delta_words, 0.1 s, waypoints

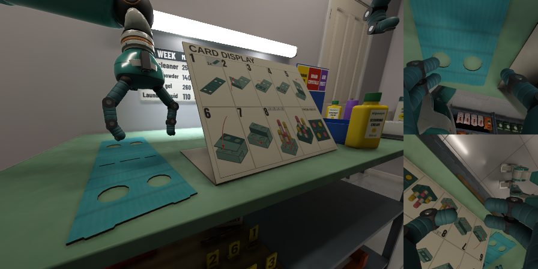R 292 -120 221, 0 100 -2, -28 -2 -96, 31, tips 0 -24 129, 12 23 131, -12 23 131. L -107 44 261, 11 97 -20, 80 3 59, 78, tips 0 48 146, 12 -47 146, -12 -48 146. Base. Head 17 11. Camera 134, 0 20 98, 100 0 0

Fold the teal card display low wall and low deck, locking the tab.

R left 29 down 15 near 5 ccw 18 close 1t500499500i500500500m500500500 L left 5 up 4 away 10 tipnear 2 ccw 1 tipright 1 close 1t500500500i500500500m500501500 B499500500 E496500
